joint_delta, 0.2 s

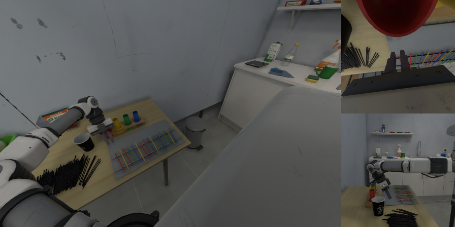R joints -35 96 96 80 65 102 134, 738 -54 53, -43 0 -90, -1 -100 1, 13. Torso joints 518. Base. Camera 234 -56 570, 58 -50 -64, -66 -75 0

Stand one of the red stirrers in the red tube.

R495501499510500498496500 B500500500
